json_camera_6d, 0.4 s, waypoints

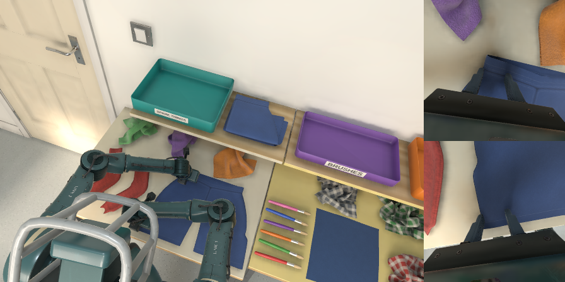R -267 326 1177, -1 48 88, 94 30 -15, 46. L -103 158 1316, 6 28 96, 95 29 -14, 46. Base. Camera 1167, 7 -60 -80
{"right": {"position": [-0.267, 0.326, 1.177], "rotation": [0.334, -0.827, 0.452, 0.942, 0.299, -0.148], "gripper": 0.046}, "left": {"position": [-0.103, 0.158, 1.316], "rotation": [0.318, -0.916, 0.245, 0.946, 0.290, -0.144], "gripper": 0.046}, "base": [0.000, 0.000, 0.000]}

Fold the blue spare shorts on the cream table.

{"right": {"position": [-0.262, 0.330, 1.180], "rotation": [0.334, -0.823, 0.460, 0.943, 0.299, -0.149], "gripper": 0.033}, "left": {"position": [-0.100, 0.160, 1.318], "rotation": [0.317, -0.915, 0.249, 0.946, 0.286, -0.152], "gripper": 0.033}, "base": [0.000, 0.000, 0.000]}
